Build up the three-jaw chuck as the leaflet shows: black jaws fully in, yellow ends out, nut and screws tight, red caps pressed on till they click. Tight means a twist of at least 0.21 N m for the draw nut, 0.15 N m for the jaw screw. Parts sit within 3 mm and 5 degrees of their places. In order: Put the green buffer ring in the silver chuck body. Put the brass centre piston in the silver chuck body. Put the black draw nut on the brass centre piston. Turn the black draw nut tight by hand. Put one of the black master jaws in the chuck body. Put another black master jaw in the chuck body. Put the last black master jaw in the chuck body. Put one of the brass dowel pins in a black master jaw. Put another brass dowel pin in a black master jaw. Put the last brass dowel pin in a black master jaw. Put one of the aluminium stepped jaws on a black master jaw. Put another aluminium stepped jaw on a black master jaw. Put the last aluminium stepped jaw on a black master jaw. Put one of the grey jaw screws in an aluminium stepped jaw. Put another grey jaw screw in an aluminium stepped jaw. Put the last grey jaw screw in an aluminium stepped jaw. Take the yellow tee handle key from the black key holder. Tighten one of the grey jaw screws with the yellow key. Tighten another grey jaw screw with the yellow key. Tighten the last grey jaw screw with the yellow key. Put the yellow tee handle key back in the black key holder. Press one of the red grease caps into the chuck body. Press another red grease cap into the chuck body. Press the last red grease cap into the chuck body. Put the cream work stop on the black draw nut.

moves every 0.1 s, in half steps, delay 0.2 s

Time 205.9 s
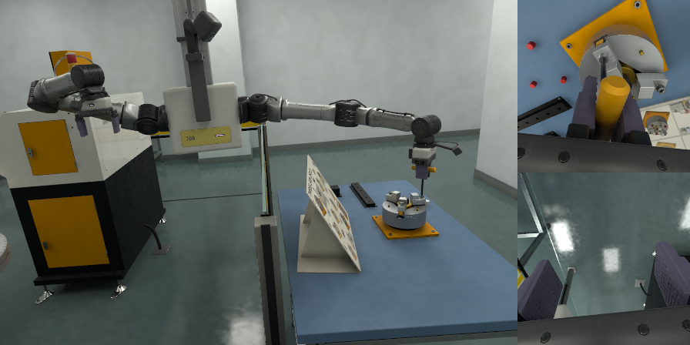C517 R366542532500600500401500489094e300510578 L638607545499600500427500431017e586555608

L500500500500622500500e500494502
L500500500500622500500
L500500500500620500500
L500500500500620500500
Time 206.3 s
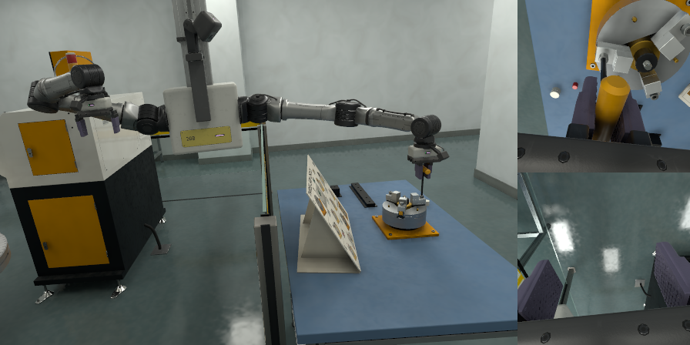C517 R366542532500600500401500489094e300510578 L638607545500600501401500514017e586554608

L500500500500622500500
L500500500500622500500
L500500500500622500500
L500500500500622500500e502496500
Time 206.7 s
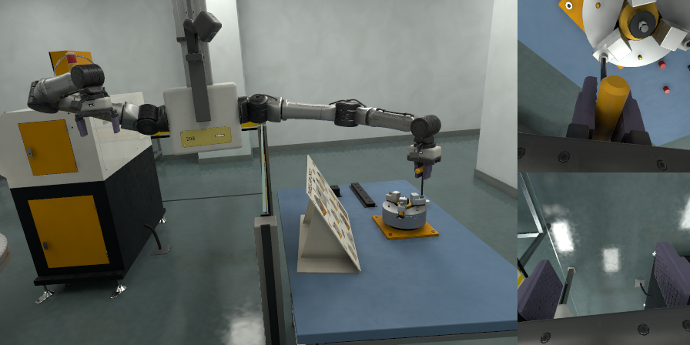C517 R366542532500600500401500489094e300510578 L638607545501600501448500585017e586554608

L500500500500622500500
L500500500500616500500
L500500500500596500500
L500498500500570500500
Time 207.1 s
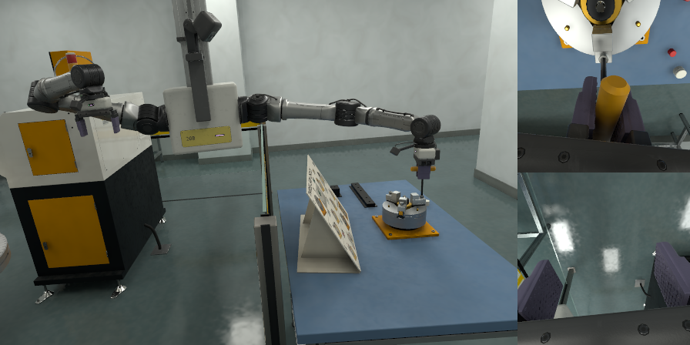C517 R366542532500600500401500489094e300510578 L638607545501600500543500590017e587554609

L500494500500538500500
L500488500500510502500
L500488500500478502500
L500494500500450500500
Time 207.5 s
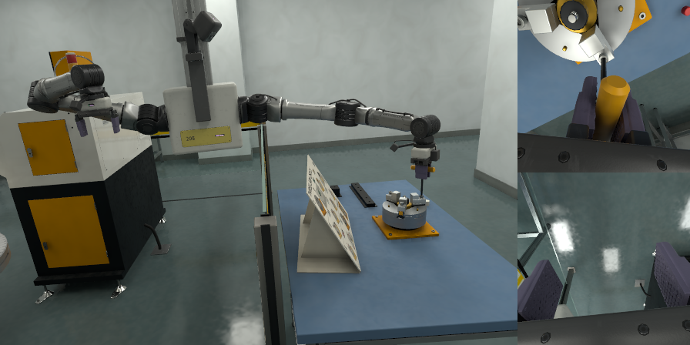C517 R366542532500600500401500489094e300510578 L638607545501600500570500571017e587554609

L500500500500418500500
L500500500500392500500e500494500
L500500500500382500500
L500500500500380500500
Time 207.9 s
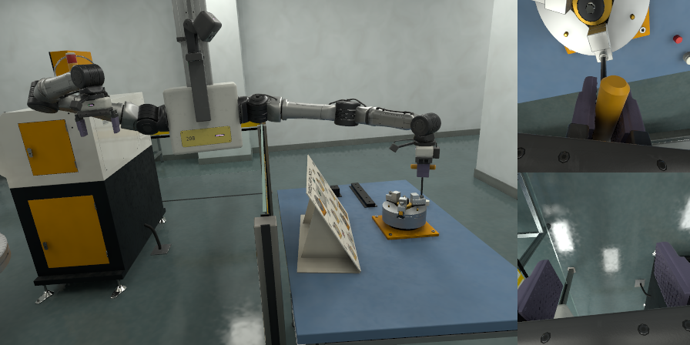C517 R366542532500600500401500489094e300510578 L638605545500600500532500595017e587554609

L500500500500378500500
L500500500500378500500
L500500500500378500500
L500500500500380500500
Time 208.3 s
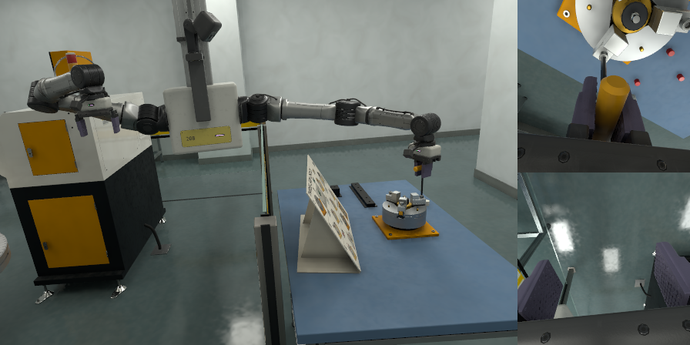C517 R366542532500600500401500489094e300510578 L638605545500600500437500578017e587554609

L500500500500380500500e500494500
L500500500500378502500
L500498500500378502500
L500500498500378500500
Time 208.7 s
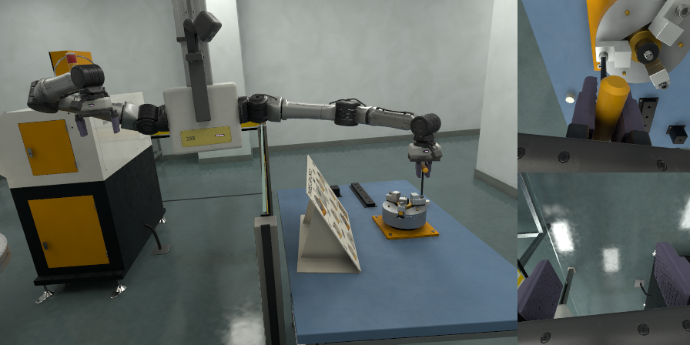C517 R366542532500600500401500489094e300510578 L638606545500600501401500512017e587554609

L500500500500378500500
L500500500500378500500
L500498500500378500500
L500500500500380500500
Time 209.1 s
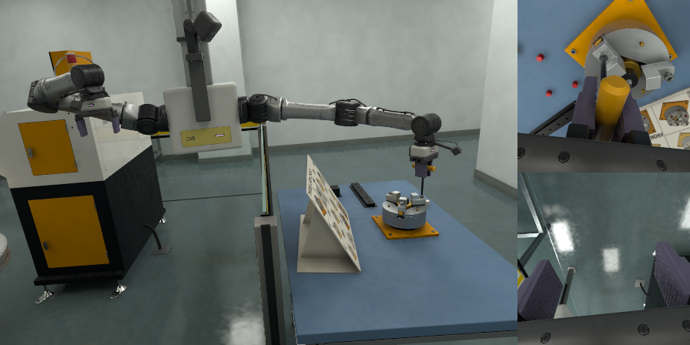C517 R366542532500600500401500489094e300510578 L638605545499600500437500422017e586554608

L500500500500380500500e500496502
L500500500500378500500
L500498500500378500500
L500500500500378500500
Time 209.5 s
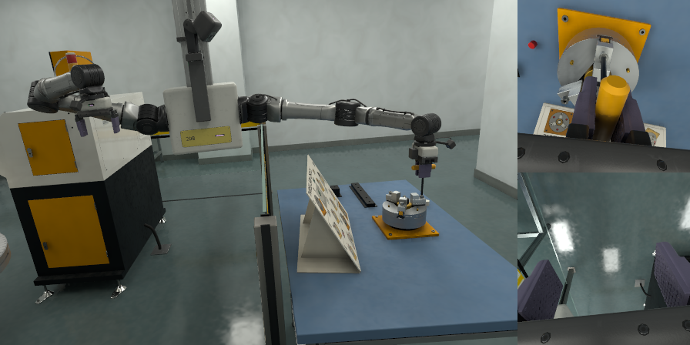C517 R366542532500600500401500489094e300510578 L638605545500600500509500400017e586554608

L500500500500378500500
L500500500500384500500
L500500500500404500500
L500500498500430500500
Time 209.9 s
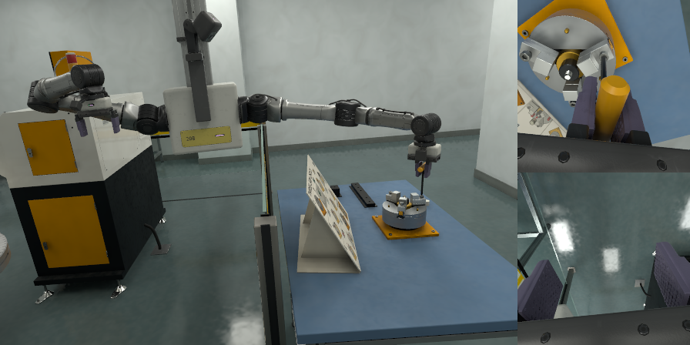C517 R366542532500600500401500489094e300510578 L638605545500600500583500445017e586554608

L500502500500462500500e500492502
L500506500500486500500
L502506500
L500506500
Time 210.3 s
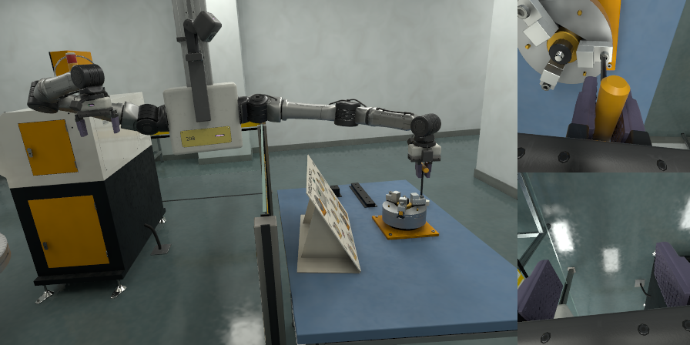C517 R366542532500600500401500489094e300510578 L638606545500600500599500485017e586554608

L500504500
hold
hold
hold
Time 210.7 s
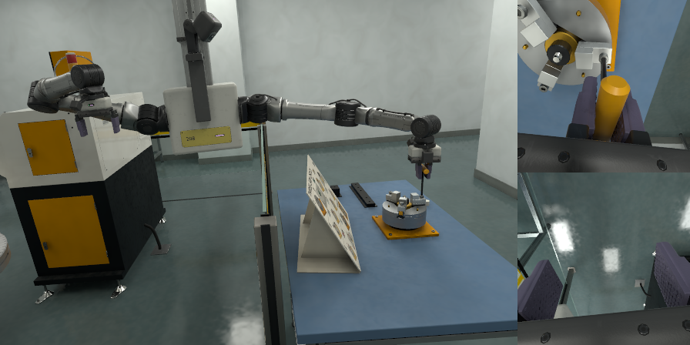C517 R366542532500600500401500489094e300510578 L638607545500600500599500485017e586554608

L500500500500524500500
L500500500500552500500
L500500498500584500500
L500500498500608500500
L500500500500618500500
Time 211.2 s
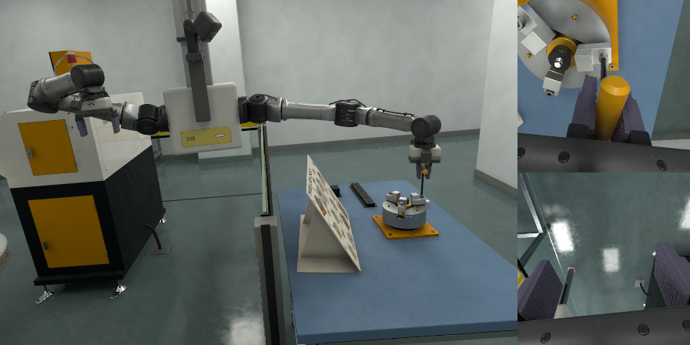C517 R366542532500600500401500489094e300510578 L638607545500600500595500467017e586554608

L500500500498620500500
L500500500498622500500
L500500500500622500500
L500500500500622500500
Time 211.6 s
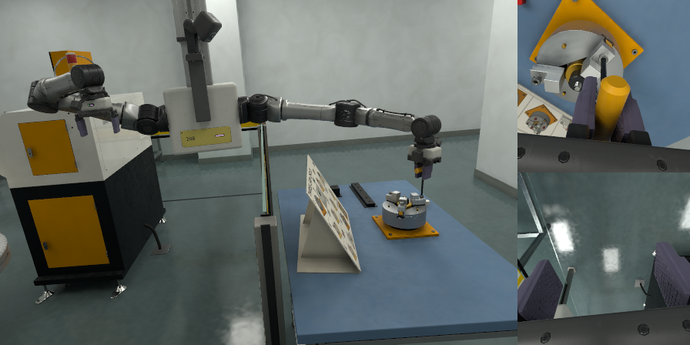C517 R366542532500600500401500488094e300510578 L638607545499600500529500404017e586555608

L500500500500620500500e500492500
L500500500500620500500
L500500500500622500500
L500500500500622498500
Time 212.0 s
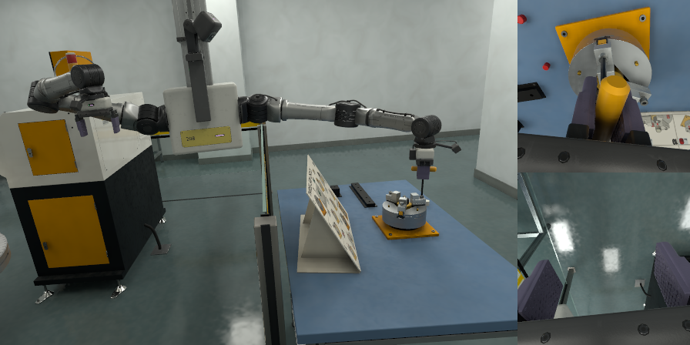C517 R366542532500600500401500489094e300510578 L638607545499600500454500411017e586554608

L500500500500622498500
L500500500500622500500
L500500498500622500500
L500500498500622500500
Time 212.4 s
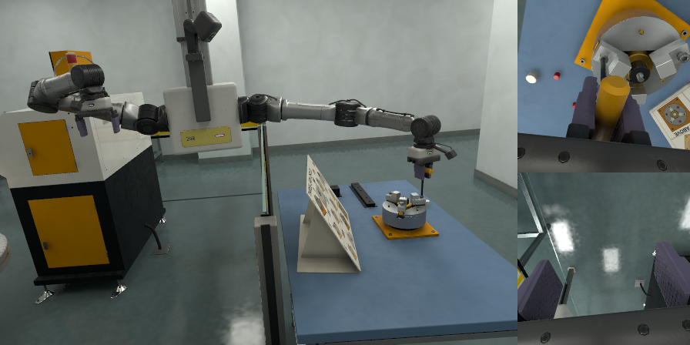C517 R366542532500600500401500489094e300510578 L638607545500600501400500491017e586554608

L500500500500622500500
L500500500500620500500e502496500
L500500500500620500500
L500500498500620500500
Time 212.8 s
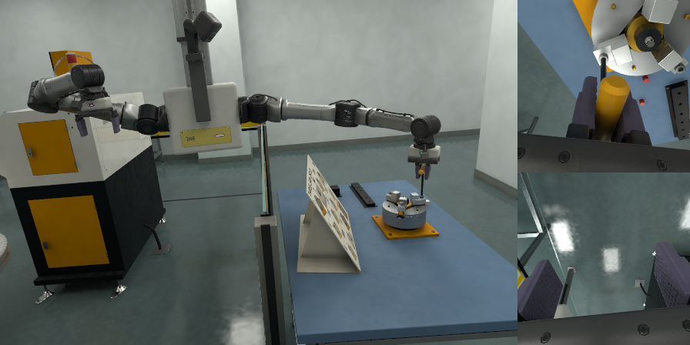C517 R366542532500600500401500489094e300510578 L638607545501600501431500572017e586554608

L500500498500622500500
L500500498500622502500
L500500500500618502500
L500500500498598500500e504492501
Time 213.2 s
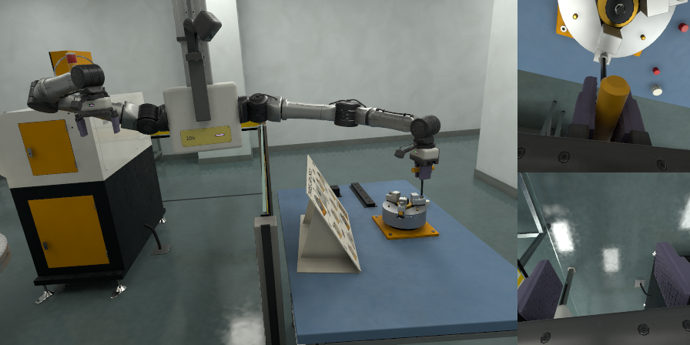C517 R366542532500600500401500489094e300510578 L638607545501600501512499599017e586555608

L500498500498570500500
L500492500500538500500
L500488498500510500500
L500490500500476500500
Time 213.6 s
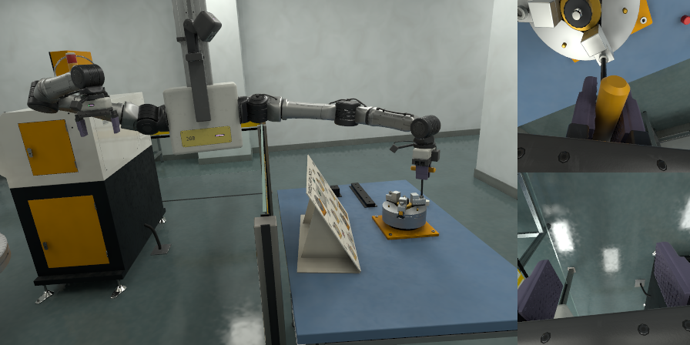C517 R366542532500600500401500489094e300510578 L638607545501600500569500573017e587553609

L500496502500448500500
L500500502500418500500
L500500500500392500500
L500500500500382500500
